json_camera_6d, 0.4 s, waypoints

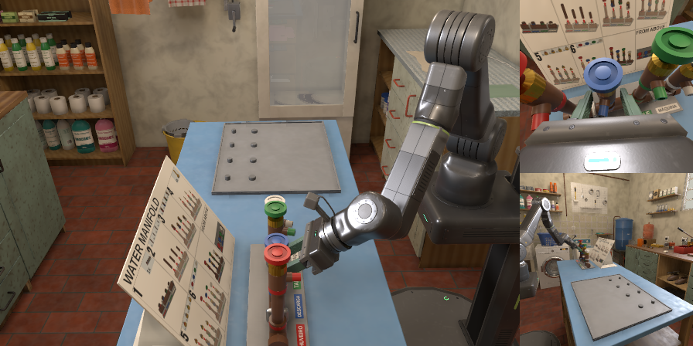R 46 186 937, -73 49 48, 20 -52 83, 50. Base. Camera 791, -3 -85 -52
{"arm": {"position": [0.046, 0.186, 0.937], "rotation": [-0.651, -0.704, -0.283, 0.198, -0.517, 0.833], "gripper": 0.050}, "base": [0.000, 0.000, 0.000]}

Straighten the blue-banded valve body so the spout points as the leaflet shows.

{"arm": {"position": [0.039, 0.191, 0.942], "rotation": [-0.650, -0.705, -0.284, 0.196, -0.517, 0.833], "gripper": 0.050}, "base": [0.000, 0.000, -0.001]}
